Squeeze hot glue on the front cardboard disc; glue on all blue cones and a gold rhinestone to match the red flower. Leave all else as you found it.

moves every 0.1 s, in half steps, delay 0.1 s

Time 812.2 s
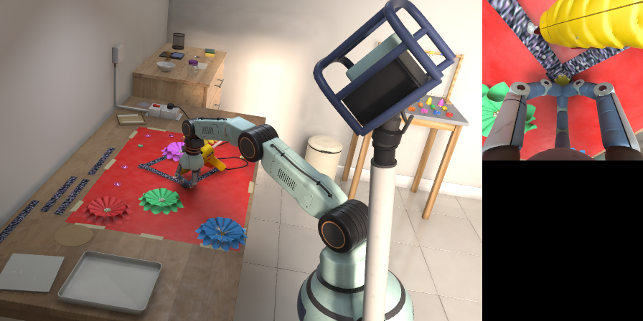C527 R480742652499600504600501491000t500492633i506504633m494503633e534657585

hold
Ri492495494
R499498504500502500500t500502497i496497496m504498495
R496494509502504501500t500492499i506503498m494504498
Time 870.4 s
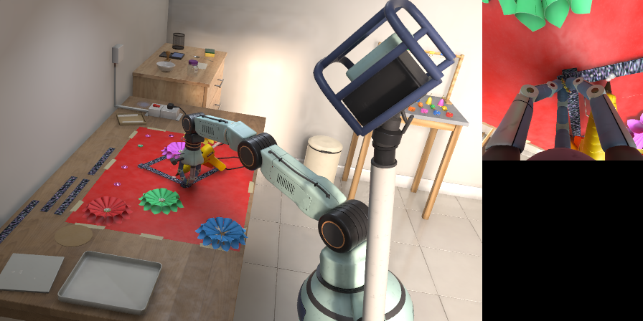C527 R480739655500600500473500596004t500491647i512508649m494504647e535665588

hold
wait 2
Rt500501500i503502500m499500500
Rm499501500
hold
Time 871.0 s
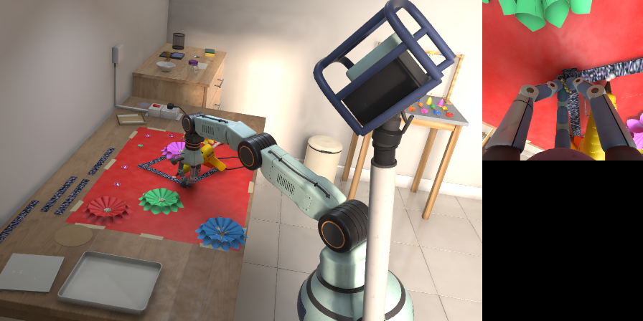C527 R480739655500600500473500596005t500492647i513508649m493504647e535665588

Ri503501500
Ri503501500
Rm501499500
Ri503501500
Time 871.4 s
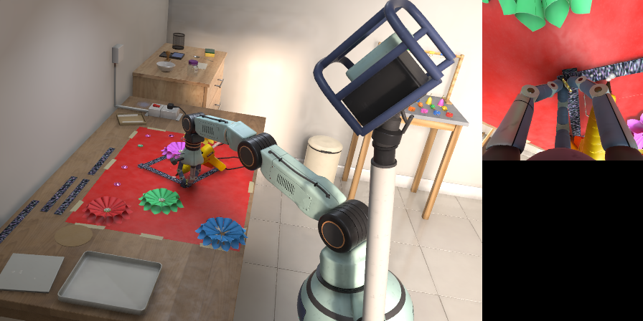C527 R480739655500600500473500596008t500492647i516510649m492505647e535665588

Ri503501500
Ri503501500
Ri503502500
hold
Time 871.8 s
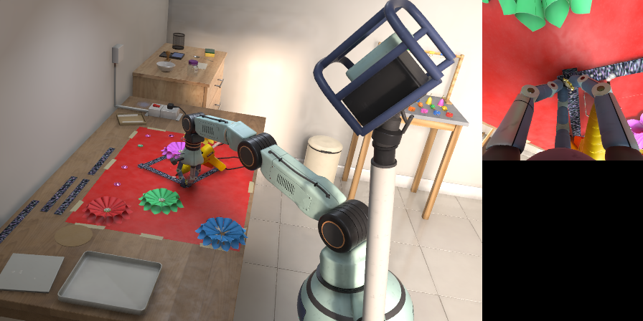C527 R480739655500600500473500596010t500492647i519511649m493505647e535665588

Ri502502500
Ri502501499
hold
hold
